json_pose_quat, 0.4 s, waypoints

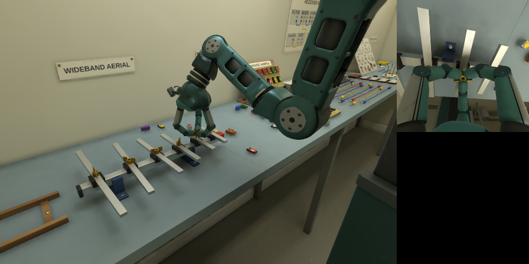R 350 166 73, 0 -6 -100, -5 -100 6, 8, tips 0 -11 136, 10 6 137, -13 7 137. Base. Camera -196 384 368, 83 -34 -44, -38 -92 0
{"arm": {"position": [0.350, 0.166, 0.073], "rotation": [0.029, 0.999, -0.027, 0.001], "gripper": 0.008, "thumb": [0.000, -0.011, 0.136], "index": [0.010, 0.006, 0.137], "middle": [-0.013, 0.007, 0.137]}, "base": [0.000, 0.000, 0.000]}

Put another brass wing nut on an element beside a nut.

{"arm": {"position": [0.350, 0.167, 0.069], "rotation": [0.020, 0.999, -0.027, -0.004], "gripper": 0.000, "thumb": [0.000, -0.008, 0.134], "index": [0.002, 0.004, 0.132], "middle": [-0.004, 0.003, 0.132]}}
